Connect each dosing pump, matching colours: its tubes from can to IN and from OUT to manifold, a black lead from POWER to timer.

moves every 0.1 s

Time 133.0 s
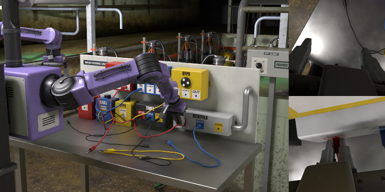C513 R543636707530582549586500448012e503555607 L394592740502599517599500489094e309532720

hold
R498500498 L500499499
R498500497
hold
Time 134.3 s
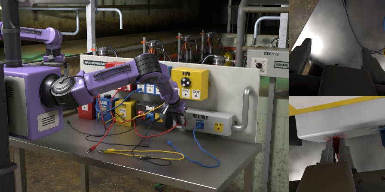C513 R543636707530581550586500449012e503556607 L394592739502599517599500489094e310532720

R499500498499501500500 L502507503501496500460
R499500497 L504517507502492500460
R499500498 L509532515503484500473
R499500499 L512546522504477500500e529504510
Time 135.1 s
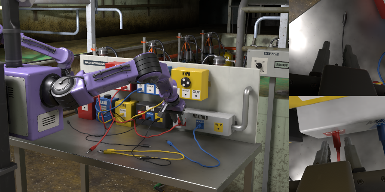C513 R541633704529582549586500448029e503555603 L401618751491597523595501530028e328535726

R479464468496488502500 L513545520e528520512
R473460462493479503540 L509532514502497499500e518516508
R467459457490470503540 L505516507e508509504
R464458454488464503540e496532457
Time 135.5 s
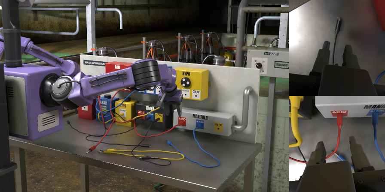C513 R533619691517586548594500467062e501559585 L405631757490597524593500537028e336541729

R463458452487461503532e497535468
R464458450487460502500e497531477
R465458449487460500500e497521485
R466458449487460498500e497511490
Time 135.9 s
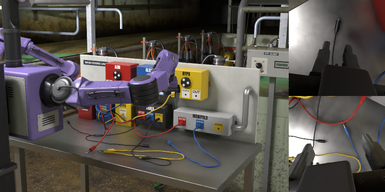C513 R520604674495592538599500514094e500570574 L405631757490597524593500537028e336541729

R468458450487462496500e498505494
R471461453488464495500e498501496
R478469463491471496500e499499498
R485478474493479497500
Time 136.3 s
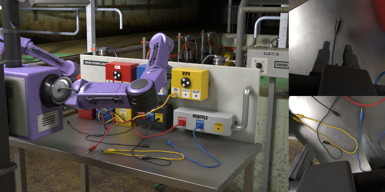C513 R510591658488597521584499554094e499572572 L405631757490597524593500537028e336542729

R492488486
R496495494498495499500
hold
hold
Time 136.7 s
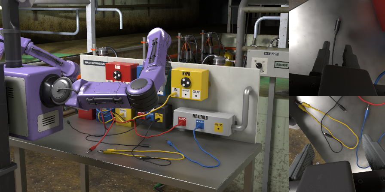C513 R508588654487598517578499562094e499572572 L405631757490597524593500537028e336542729

hold
L498508504503501502500
L496517510508501503500
L492532517514502506500
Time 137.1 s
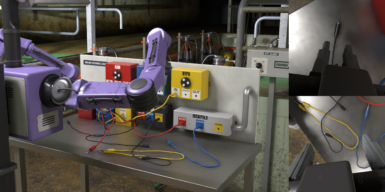C513 R508588654487598517578500562094e499572572 L404635759488595530593500536028e338542729

L491540522519502507500e527511501
L491541520518503507500e528515502
L494536515514502505500
L497525508
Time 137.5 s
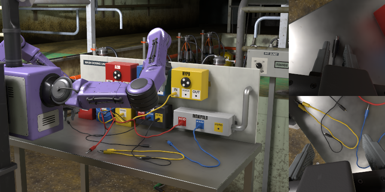C513 R508588654487598517578500562094e499572572 L401649766482586548594501534028e347546729

L498515503
L499506501501500500500
L499502500501500500472
hold
